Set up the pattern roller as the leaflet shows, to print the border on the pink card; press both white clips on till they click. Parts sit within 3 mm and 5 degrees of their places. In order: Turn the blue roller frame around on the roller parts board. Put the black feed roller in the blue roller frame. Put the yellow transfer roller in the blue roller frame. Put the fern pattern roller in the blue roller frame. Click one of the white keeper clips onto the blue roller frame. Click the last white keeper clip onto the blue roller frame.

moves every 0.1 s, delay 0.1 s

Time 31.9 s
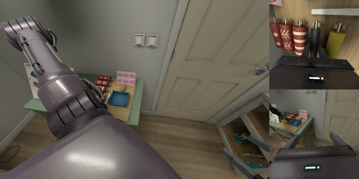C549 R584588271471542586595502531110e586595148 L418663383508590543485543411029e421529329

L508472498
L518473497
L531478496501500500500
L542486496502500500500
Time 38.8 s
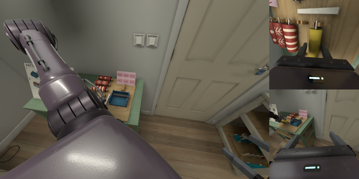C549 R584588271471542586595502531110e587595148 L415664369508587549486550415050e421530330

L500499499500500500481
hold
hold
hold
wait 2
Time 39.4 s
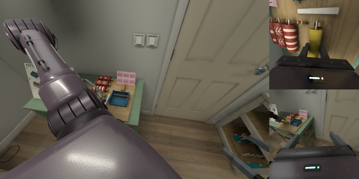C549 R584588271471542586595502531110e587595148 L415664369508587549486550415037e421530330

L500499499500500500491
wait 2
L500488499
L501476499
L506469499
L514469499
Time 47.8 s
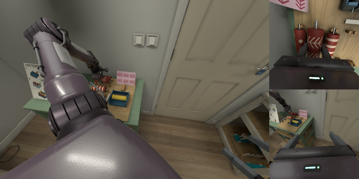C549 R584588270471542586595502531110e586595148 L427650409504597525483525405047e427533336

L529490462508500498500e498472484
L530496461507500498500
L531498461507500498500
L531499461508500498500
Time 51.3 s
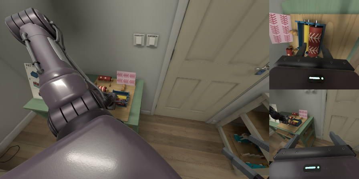C549 R584588271471542586595502531110e586595149 L465652356510582556488557419053e425524332

L490495503496485493500
L489496504496484492500
L489497504496484492500
L490499503497484493500
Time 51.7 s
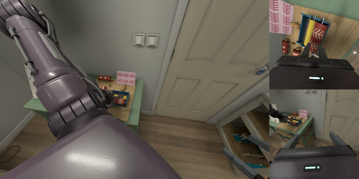C549 R584588271471542586595502531110e586595148 L461649357507584554512553416028e424519327

L490500503497484493500
L490499504496485493500
L490499504496485493500
L490500503496484492500
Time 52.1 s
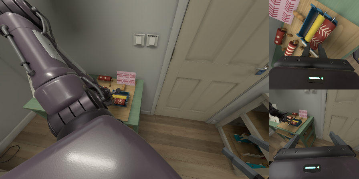C549 R584588271471542586595502531110e586595148 L457649359504586550538546419028e423517325

L489500503496484492500
L490500503497484493500
L490500503497484493500
L490499504496485492500
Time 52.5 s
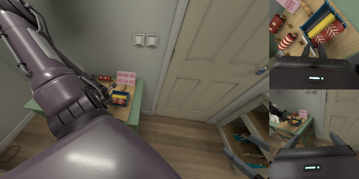C549 R584588271471542586595502531110e586595148 L452649361502589546561536429028e423516323

L490499504496485492500
L490500503496484493500
L490500503496484493500
L490499503497485493500
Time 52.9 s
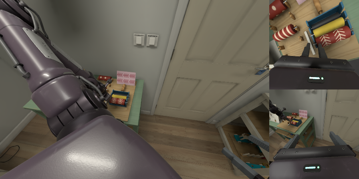C549 R584588271471542586595502531110e586595148 L448649363502591541580523444028e422515321

L491499503497485493500
L492500503496484492500
L491500504496484492500
L490499503497485493500
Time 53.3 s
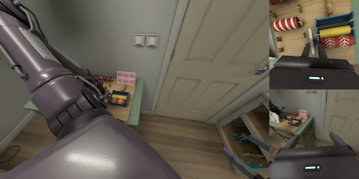C549 R584588271471542586595502531110e587595148 L444650364504593537593511464028e420514320

L492499503498488495500
L495499502498492496500
L497500500498496498500
hold
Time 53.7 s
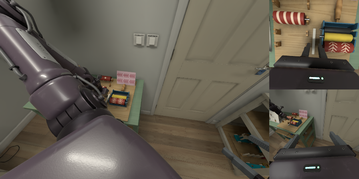C549 R584588271471542586595502531110e587595148 L441650366505594534598501482028e419515319

L500499498500500500500
hold
hold
hold
L500502496506500499491
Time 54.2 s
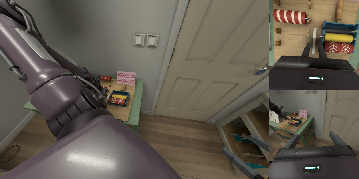C549 R584588271471542586595502531110e587595148 L441650366505594533599500483028e419515319

L499505492511500498500
L499508488515500497500
L498509486518500496500
L498508486519500496500
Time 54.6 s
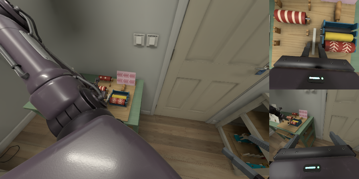C549 R584588271471542586595502531110e586595148 L441652363508588546599500483028e418517319

L498507486518500496500
L497505489515500497500
L498503492512500498500
L499501496507500499500
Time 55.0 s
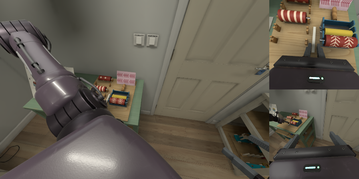C549 R584588271471542586595502531110e587595149 L440655357511574566599500483019e417532327

hold
hold
hold
L502508508
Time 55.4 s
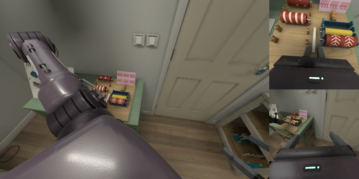C549 R584588271471542586595502531110e587595149 L439656357512570571599500483019e417537329

L503517517
L504520520
L503517518500499500500
L502513513
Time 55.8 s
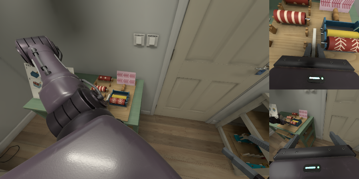C549 R584588271471542586595502531110e587595148 L441663364512570571599500483019e417542330

L502508508
L500503503
L500500500
hold
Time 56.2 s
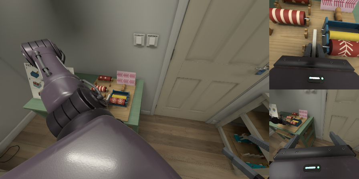C549 R584588271471542586595502531110e587595148 L441666367512570571599500484019e418545332

L500499499500500500488
hold
hold
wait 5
L499488499
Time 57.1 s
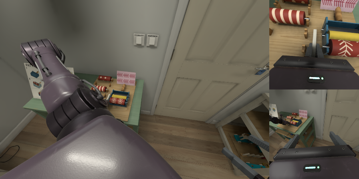C549 R584588271471542586595502531110e587595148 L441666367512570571599500484013e418545332

L499476499
L500469498e493471485
L503468498e493469483
L511468499501500503500e495472483
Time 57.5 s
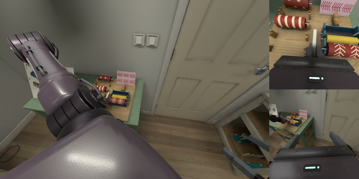C549 R584588271471542586595502531110e586595148 L441658367511570571599500484013e416536328

L522470499502501506500
L536478499502500508500
L546488499502500510500
L551495498502500511500
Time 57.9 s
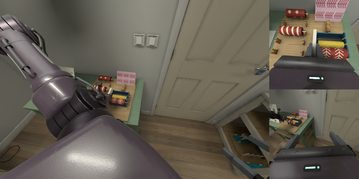C549 R584588271471542586595502531110e587595149 L451646367506569572598508484013e414528323

L549498498501500510500
L534499498501500507500
L518500499501500504500
L511501498500501503500
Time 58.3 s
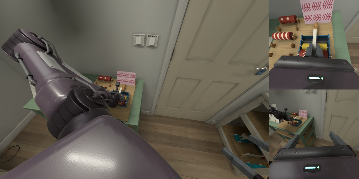C549 R584588271471542586595502531110e586595148 L470645367496568573596523484013e414539327

L510501498500501503500
L510502498500500502500
L510503498501499502500
L511504497500499502500
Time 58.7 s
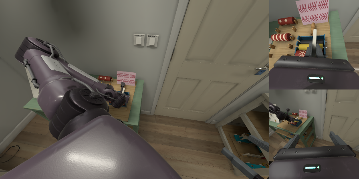C549 R584588271471542586595502531110e586595148 L476646367494567574595526483013e416545330

L511504497499500503500e515527515
L509503498500500503500e524525520
L508504498500500503500e535521527
L506502500501500503500e543515527
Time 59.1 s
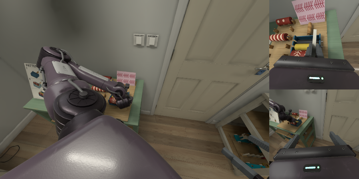C549 R584588271471542586595502531110e586595148 L481648366492567574594529483013e422555336

L511506495499500501500e550507527
L515509492498501501500e562495529
L505502500501499503500e570479524
L496492510504498504500e551476514
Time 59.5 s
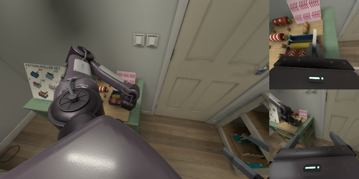C549 R583588271471542586595502531110e586595148 L487651363492568573593531481013e443558348

L494492508e520486505
L496498501e505496501
Le501500500
hold
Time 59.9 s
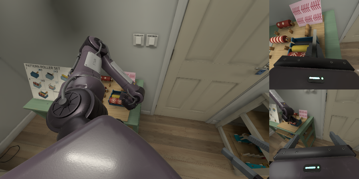C549 R583588270471542586595502531110e586595148 L486648367489565575592535484013e455551351

hold
L500500499
L500502498
L502507496
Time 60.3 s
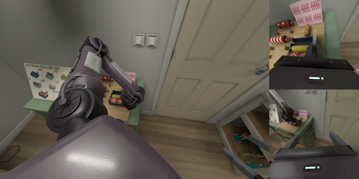C549 R583588271471542586595502531110e586595148 L486648367489565575592534484013e455551351

L504510495
L503507497
L500503498
L497501499
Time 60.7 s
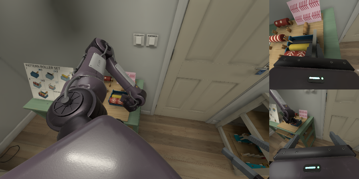C549 R583588271471542586595502531110e586595148 L487652366489565575592535484013e461553352

L495500500500501498500e480499497
L496500499499501493500e447497489
L498500498498500492500e428502480
L500498499499500495500e444506480
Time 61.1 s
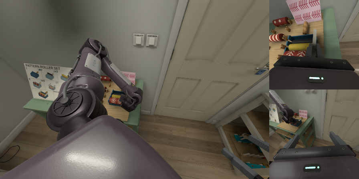C549 R583588270471542586595502531110e585595148 L485653366492566574594531483013e449553350

Le469506486
Le482506491
Le486505492
Le488504493
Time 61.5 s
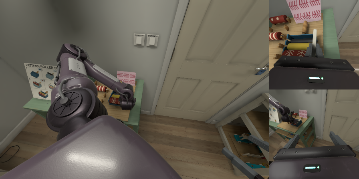C549 R584588271471542586595502531110e587595148 L486652366494567574595526483013e433555343

Le487504492
Le484505490
Le482506489
Le483505489
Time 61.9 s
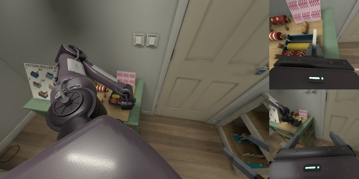C549 R583588271471542586595502531110e586595148 L486652366495567574595526483013e432555343

Le482505489
Le477507486
Le476507485
Le476508484
Le475508484
L499500499e474508484
Le474508483
Le473508483
Le482505489
Le482505489
Le482505489
L499501498500500499500e480504488
L499502497499500496500e466501478
L498500498499500493500e464498474
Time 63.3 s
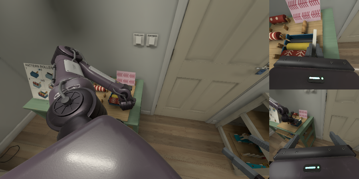C549 R583588271471542586595502531110e586595148 L486652365495567574595525483013e428556341

L498501499499500492500e479492485
Re501500501 L497502500498501490500e499478500
L497503500497500487500
L499505500497500486500
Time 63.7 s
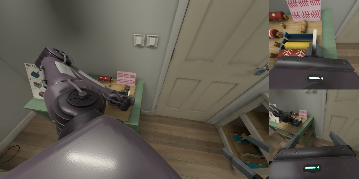C549 R584589271471542586595502531110e586595149 L486653366501568573597516483013e420555335

L500508500496500487500
L500511499
L501515499496501494500
L501517499496501498500
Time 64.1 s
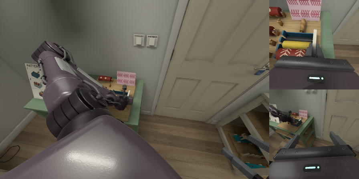C549 R584589271471542586595502531110e586595150 L486653367508569572598505483013e421550336

hold
L501515499
hold
hold
